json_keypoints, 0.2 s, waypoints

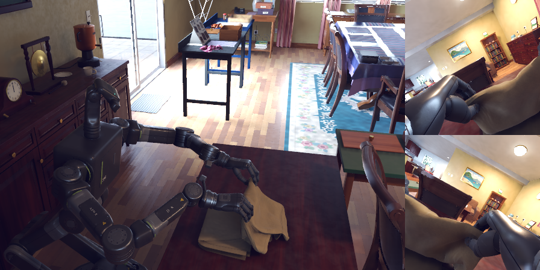R 694 -101 150, 56 21 -80, 82 0 58, 0, tips 20 43 123, 19 61 127, 4 56 125, -12 50 122, -28 52 109. L 694 102 151, 57 -21 -80, -81 -1 -58, 4, tips 18 -40 124, 23 -59 126, 4 -59 126, -13 -54 123, -27 -53 109. Base. Camera 777 -1245 1026, -19 88 -44, 98 21 0
{"right": {"points": [626.7, -125.7, 246.0, 686.0, -100.8, 144.2, 702.7, -100.8, 156.0], "thumb": [20.4, 43.2, 122.7], "index": [18.7, 61.0, 126.7], "middle": [4.1, 56.2, 125.2], "ring": [-12.2, 50.4, 121.6], "little": [-28.0, 52.1, 109.4]}, "left": {"points": [626.0, 127.5, 246.4, 684.5, 102.4, 144.0, 704.1, 102.5, 157.9], "thumb": [17.5, -39.6, 123.7], "index": [23.1, -58.6, 126.0], "middle": [4.4, -58.6, 125.9], "ring": [-13.5, -53.8, 122.6], "little": [-27.1, -52.7, 109.4]}, "base": [0.0, 0.0, 0.000]}

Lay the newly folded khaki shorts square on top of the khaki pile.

{"right": {"points": [616.0, -125.6, 239.1, 678.2, -100.6, 139.0, 694.3, -100.6, 151.0], "thumb": [19.9, 70.6, 108.0], "index": [20.0, 38.2, 117.7], "middle": [4.9, 48.0, 120.8], "ring": [-12.2, 51.2, 121.6], "little": [-27.9, 53.1, 109.4]}, "left": {"points": [615.1, 127.7, 238.9, 678.1, 102.6, 139.4, 694.0, 102.7, 151.4], "thumb": [19.4, -71.0, 107.8], "index": [19.8, -37.9, 116.8], "middle": [4.7, -48.1, 121.1], "ring": [-12.4, -51.4, 121.2], "little": [-27.0, -52.7, 109.4]}}
